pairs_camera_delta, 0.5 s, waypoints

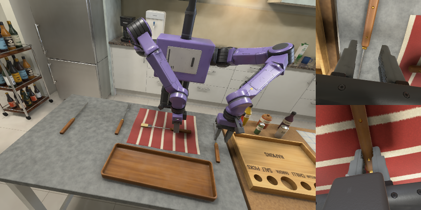R 101 131 827, 1 83 55, -13 55 -82, 17. L 297 155 714, -10 82 56, -97 -20 12, 38. Base. Camera 584, 10 -82 -56

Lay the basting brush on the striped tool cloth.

R: position x=+0 y=+0 z=-1 rotation rx=+0.0 ry=+0.0 rz=+0.1 grip=+15 | L: position x=+0 y=+0 z=+0
